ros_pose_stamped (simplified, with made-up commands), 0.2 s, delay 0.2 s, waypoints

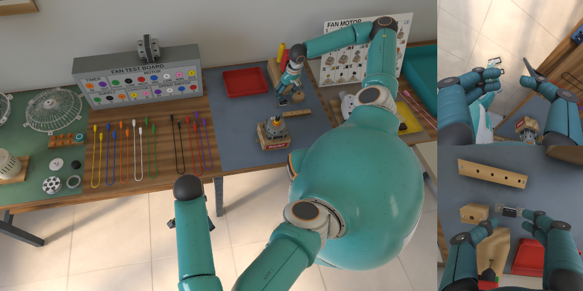R 376 -362 78, 0 1 -100, 49 87 1, 39, tips 0 -28 145, 12 28 147, -12 28 146. L 318 350 203, -1 -1 -100, 97 -26 -1, 28, tips 0 23 129, 12 -22 130, -12 -22 130. Base. Camera 103 521 1068, 31 -42 -85, -81 -59 -1
right_pose: {position: {x: 0.3765, y: -0.3621, z: 0.0780}, orientation: {x: -0.256, y: -0.967, z: -0.005, w: 0.002}}
right_gripper: {position: 0.0385}
right_thumb: {thumb_x: 0.0000, thumb_y: -0.0279, thumb_z: 0.1453}
right_index: {index_x: 0.0115, index_y: 0.0277, index_z: 0.1467}
right_middle: {middle_x: -0.0115, middle_y: 0.0279, middle_z: 0.1464}
left_pose: {position: {x: 0.3180, y: 0.3501, z: 0.2032}, orientation: {x: -0.793, y: -0.609, z: 0.007, w: 0.000}}
left_gripper: {position: 0.0282}
left_thumb: {thumb_x: 0.0000, thumb_y: 0.0234, thumb_z: 0.1293}
left_index: {index_x: 0.0115, index_y: -0.0217, index_z: 0.1303}
left_middle: {middle_x: -0.0115, middle_y: -0.0221, middle_z: 0.1305}
base: {forward: 0.0000, left: 0.0000, turn_left: 0.000}

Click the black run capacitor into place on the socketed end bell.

right_pose: {position: {x: 0.3765, y: -0.3621, z: 0.0680}, orientation: {x: -0.257, y: -0.967, z: -0.004, w: 0.001}}
right_gripper: {position: 0.0392}
right_thumb: {thumb_x: 0.0000, thumb_y: -0.0292, thumb_z: 0.1453}
right_index: {index_x: 0.0115, index_y: 0.0279, index_z: 0.1469}
right_middle: {middle_x: -0.0115, middle_y: 0.0278, middle_z: 0.1465}
left_pose: {position: {x: 0.3184, y: 0.3508, z: 0.2026}, orientation: {x: -0.793, y: -0.609, z: 0.013, w: -0.002}}
left_gripper: {position: 0.0292}
left_thumb: {thumb_x: 0.0000, thumb_y: 0.0233, thumb_z: 0.1290}
left_index: {index_x: 0.0115, index_y: -0.0221, index_z: 0.1312}
left_middle: {middle_x: -0.0115, middle_y: -0.0224, middle_z: 0.1313}
base: {forward: -0.0001, left: 0.0003, turn_left: 0.000}
